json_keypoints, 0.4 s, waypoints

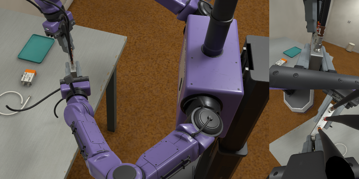R 528 -41 1153, -24 13 -96, 50 87 -1, 11. L 506 4 1108, 31 -95 0, -95 -31 0, 24. Camera 231 833 2049, 4 -63 -78, -99 -11 4
{"right": {"points": [557.3, -56.2, 1268.9, 520.5, -54.2, 1153.7, 535.6, -27.6, 1153.3]}, "left": {"points": [469.4, 118.6, 1108.5, 485.1, -2.4, 1108.5, 527.1, 11.1, 1108.5]}}

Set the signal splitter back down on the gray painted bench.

{"right": {"points": [526.3, -79.4, 1269.8, 509.9, -49.5, 1154.3, 529.3, -44.8, 1154.5]}, "left": {"points": [468.0, 117.2, 1109.7, 495.4, 0.0, 1109.6, 514.8, 6.3, 1109.6]}}
